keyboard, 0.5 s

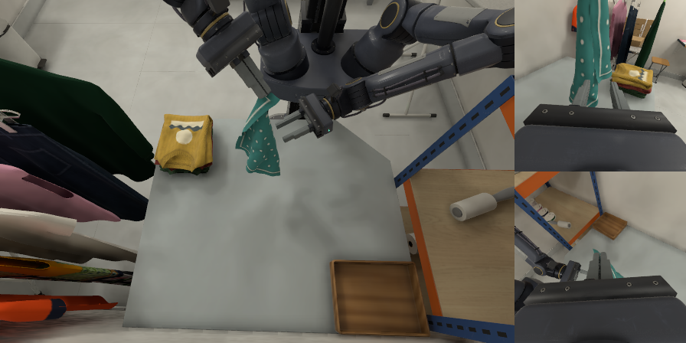R 2 385 350, 60 61 -52, -72 13 -68, 1. L 62 609 407, -90 22 -38, -38 1 92, 38. Base. Camera 817, -2 91 42, 100 2 0

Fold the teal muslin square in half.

R> d1 x1 L> a15 f8 s8 x13
